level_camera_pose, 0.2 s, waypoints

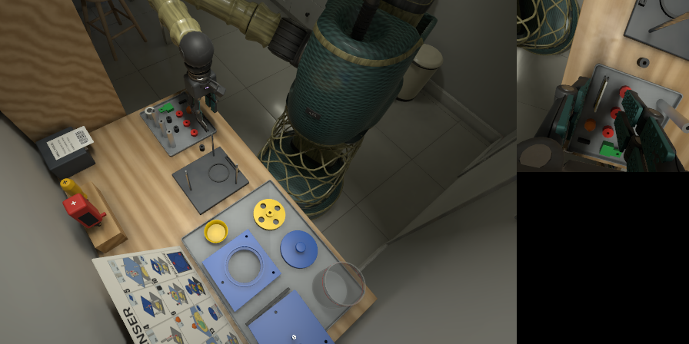R -111 762 632, 1 100 0, -76 0 -65, 44. Camera 879, 8 88 47, 100 -9 0
R472691408501600500424500435044

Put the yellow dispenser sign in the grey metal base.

R469697410500600501421500438044
